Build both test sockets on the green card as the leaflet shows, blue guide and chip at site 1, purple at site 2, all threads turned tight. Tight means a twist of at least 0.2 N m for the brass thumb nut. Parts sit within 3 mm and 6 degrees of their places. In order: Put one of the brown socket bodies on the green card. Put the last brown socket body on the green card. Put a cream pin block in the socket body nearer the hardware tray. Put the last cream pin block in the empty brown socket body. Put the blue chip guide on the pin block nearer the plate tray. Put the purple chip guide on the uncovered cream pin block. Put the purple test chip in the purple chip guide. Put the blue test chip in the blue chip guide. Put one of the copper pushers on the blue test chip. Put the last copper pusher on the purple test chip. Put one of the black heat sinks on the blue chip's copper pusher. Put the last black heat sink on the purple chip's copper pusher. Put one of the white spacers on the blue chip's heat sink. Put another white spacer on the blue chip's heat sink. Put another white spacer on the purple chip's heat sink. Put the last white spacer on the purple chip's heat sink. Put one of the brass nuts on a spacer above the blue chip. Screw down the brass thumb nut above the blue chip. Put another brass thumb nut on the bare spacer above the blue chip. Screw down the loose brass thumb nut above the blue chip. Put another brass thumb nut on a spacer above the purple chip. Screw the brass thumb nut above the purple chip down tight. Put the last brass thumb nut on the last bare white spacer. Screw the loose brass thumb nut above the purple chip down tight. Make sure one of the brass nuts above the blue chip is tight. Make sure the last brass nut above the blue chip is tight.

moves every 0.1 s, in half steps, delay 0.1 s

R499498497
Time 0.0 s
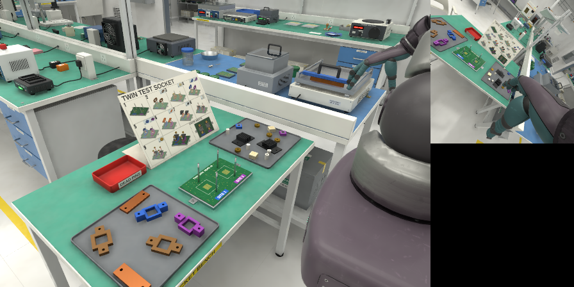C532 R616578452500600500418500557096t515488623i521606624m504606625r487607622l472604602e607478374

B502497500
B508490498
B516480496
B524470495
B531461494
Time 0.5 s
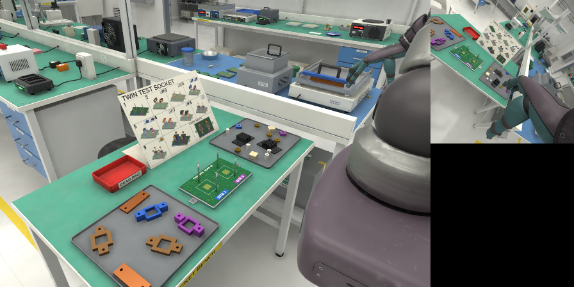C532 R617577459500600500418500558096t515488623i521606624m504606625r487607622l472604602e607478383

R498502506 B536454493
B540449491
B541447491
B541447491
B540450492
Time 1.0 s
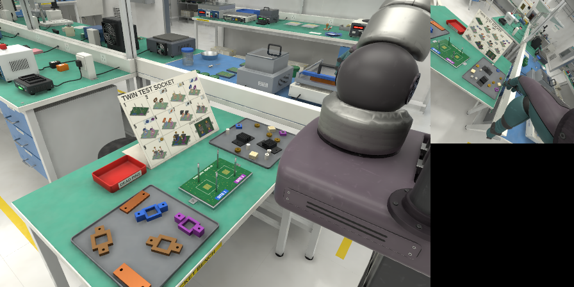C532 R619578489500600500420500560096t515488623i521606624m504606625r487607622l472604602e607478408

B537454492
B532460493
B525467494
B518477496
B510488498
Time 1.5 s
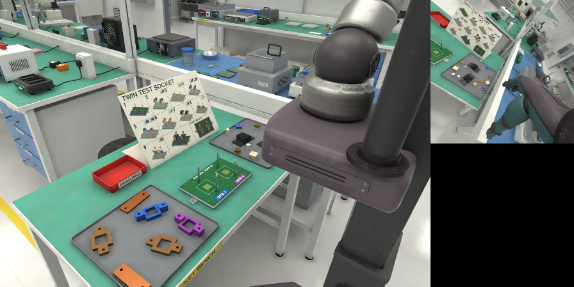C532 R622578515500600500421500562096t515488623i521606624m504606625r487607622l472604602e607477436

hold
hold
hold
hold
hold
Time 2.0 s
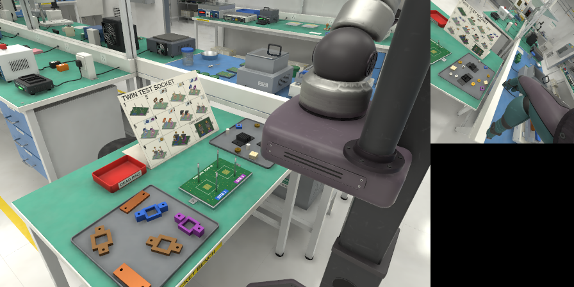C532 R622577516500600500421500562096t515488623i521606624m504606625r487607622l472604602e608478439

hold
hold
hold
hold
hold
R476502479500504500500t500511501i500489501m500488500r500488500l500491504
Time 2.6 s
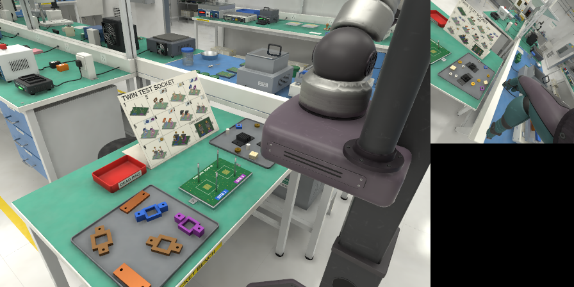C532 R622578516500600500421500562096t515488623i521606624m504606625r487607622l472604602e608478440

R451506457500510500500
R425508435500516500500t500513501i500487500m500488500r500489500
R409510421500520500500t500503501i500499500m500499500r500495500l500496502
R401512414500522500500t500515501i500493501m500496500r500494500l501495503
R398514411500524500500t500503500i500497500m500499500
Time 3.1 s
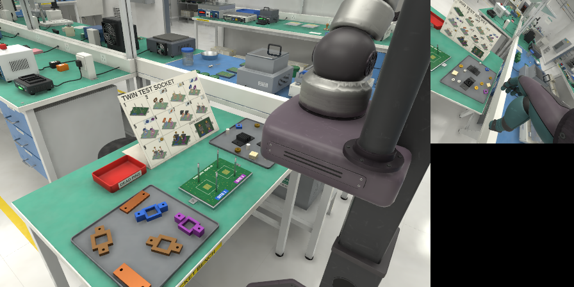C532 R608579505500600500428500570075t515503625i521592626m504594625r488592622l472594607e601468431

R397514408500524500500t501516499i500490500m500495500e435448445
R397514408500522500500t501525496i500485499m500492499e431454448
R397514408500522500500t500500499i500499500m500498500e436460448
R396514410500522500500t499487500i500506500m500499500
R396514410500522500500
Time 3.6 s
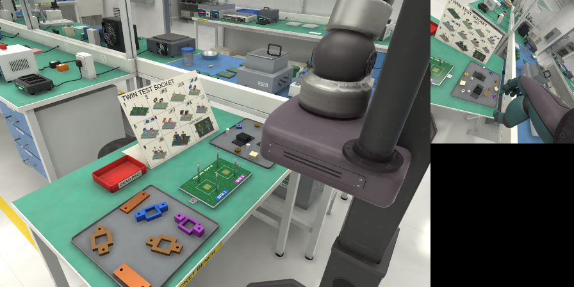C532 R589582488500600500440500580050t516519624i521582626m504588625r488589622l473589609e590460422

R396514410500522500500e440472449
R396514410500524500500
R396514410500524500500
R400514412497524501500
R407514416497522501500
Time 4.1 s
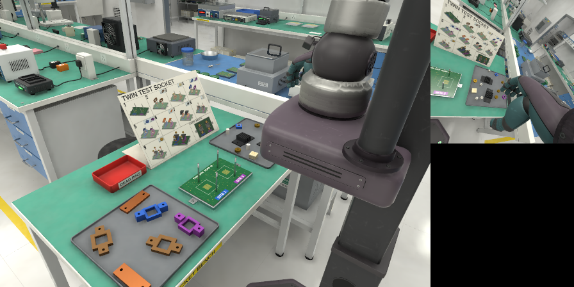C532 R568585470500600501454499589068t515505625i521588626m504588625r488589622l473589609e578455411

R435512439
R463508466
R489502490500504500500
hold
hold
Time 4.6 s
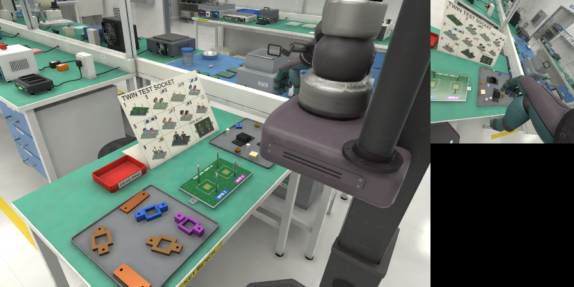C532 R557587461500600500461500592068t515505625i521588626m504588625r488589622l473589609e571453405

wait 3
R497500501
R493500502499498502500
R489498502498498506500
R482498504497498508500
R475496504499498510500e495500509
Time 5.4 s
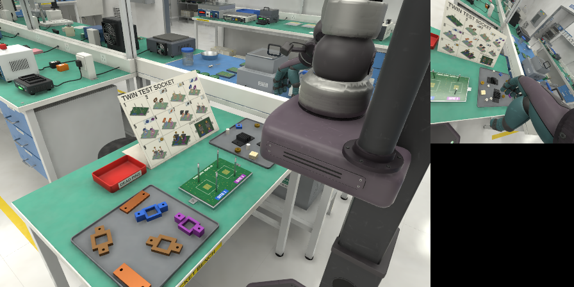C532 R556586461499600500461500592068t515505625i521588626m504588625r488589622l473589609e571453406

R466496505498496512500
R458494504497496514500
R452494504494494517500
R446492502493494519500
R439492500491492520500e498502518
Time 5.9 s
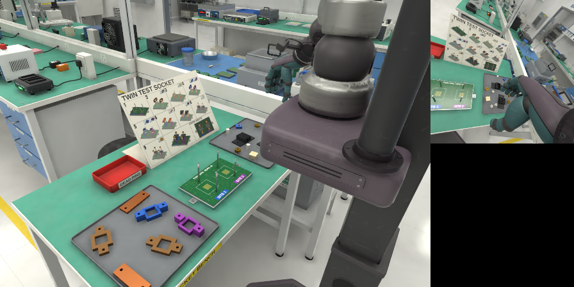C532 R547585462489599497458498591068t515505625i521588626m504588625r488589622l473589609e571453408

R434490496488492521500e493504519
R425490490485490524500e492504523
R422490487482490526500e494504523
R417488481478488526500e495506526
R414488472474488525500e493506527
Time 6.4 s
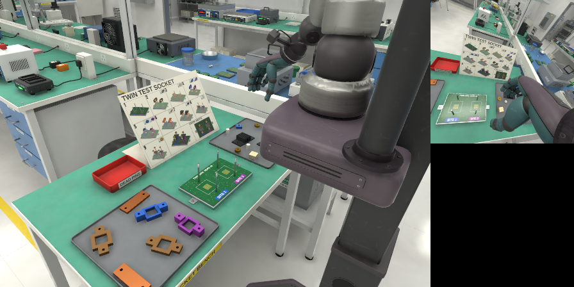C532 R534584460476596488453499588068t515505625i521588626m504588625r488589622l473589609e570454412

R411486464470486523500e490506528
R410486455467486522500e487506530
R412486448463484521500e485508531
R414486438460484518500
R418486431455484514500
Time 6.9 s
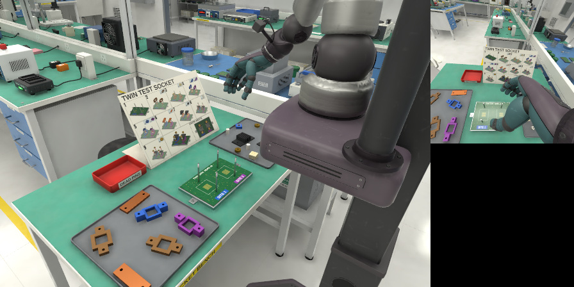C532 R515581452463586466444509583068t515505625i521588626m504588625r488589622l473589609e568455417

R422488421451484508500
R428488415448482503500
R437490410446482496500
R444490406446480490500
R454494403447480481500
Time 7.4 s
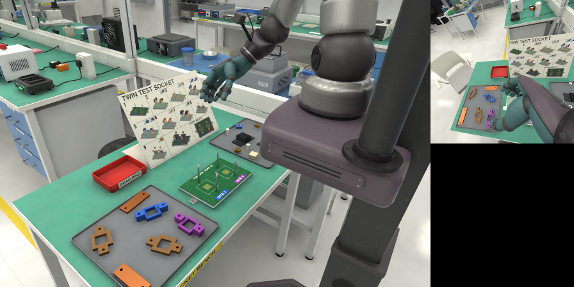C532 R499578435465567435434532568068t515505625i521588626m504588625r488589622l473589609e563457424

R463496402450480474500
R473498401453482466500
R483502403456482457500
R491504406462482451500e448514515
R498508410468482446500e448516515
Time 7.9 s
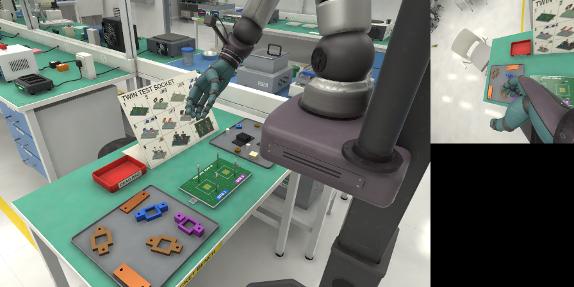C532 R492576414486544411436564542068t515505625i521588626m504588625r488589622l473589609e554459429

R504512417476484443500e447516513
R512516424484486437500e442518507
R516520431494486434500e439518504
R518522438502488435500e439518500
R519526447512488436500e438518495
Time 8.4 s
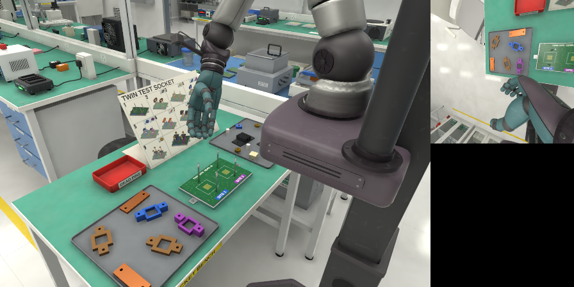C532 R494578397512528405465591522068t515505625i521588626m504588625r488589622l473589609e543463431

R520528456520490437500e438520491
R518530466530492440500e439520487
R516532474536494445500e438520482
R511534481545496452500e440520479
R507534486549496458500e441520475
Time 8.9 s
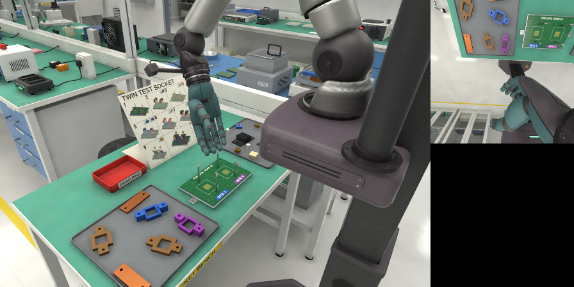C532 R498585388532533411509592537068t515505625i521588626m504588625r488589622l473589609e528467428

R501534492555498464500e444520472
R495532496557500471500e445520470
R487530502560502479500e448520467
R480528503562502488500e449520463
R475526504561502494500e454518462
